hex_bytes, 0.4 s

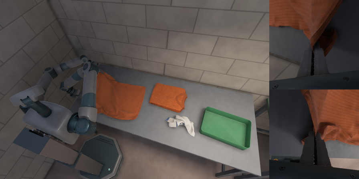R -623 1181 753, 33 94 5, 92 -30 -26, 3. L -492 1186 1102, 49 87 1, -85 48 21, 3. Base. Camera 1342, -8 81 58, 100 10 0

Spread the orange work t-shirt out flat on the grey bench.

7F958C93D7E07EA7DDFFF7E6A758A18528157E8FFF800800800
